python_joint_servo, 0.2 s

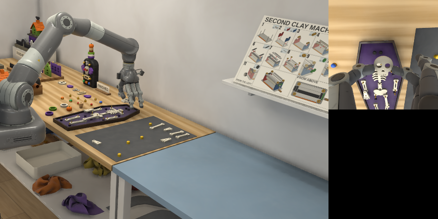R joints -39 45 -32 75 2 79 66, 673 222 74, -1 -1 -100, 12 -99 1, 41, tips 0 -33 159, 30 94 177, 0 31 161, -30 96 176. Torso joints 646. Base. Camera -276 -1666 786, 50 80 -34, 86 -51 7
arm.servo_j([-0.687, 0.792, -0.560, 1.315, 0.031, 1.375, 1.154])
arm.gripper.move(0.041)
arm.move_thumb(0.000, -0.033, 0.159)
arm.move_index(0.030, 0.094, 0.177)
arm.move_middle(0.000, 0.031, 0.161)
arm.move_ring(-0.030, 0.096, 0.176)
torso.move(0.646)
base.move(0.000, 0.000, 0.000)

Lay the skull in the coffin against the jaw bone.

arm.servo_j([-0.674, 0.858, -0.523, 1.262, 0.054, 1.339, 1.123])
arm.gripper.move(0.026)
arm.move_thumb(0.000, -0.029, 0.157)
arm.move_middle(0.000, 0.024, 0.158)
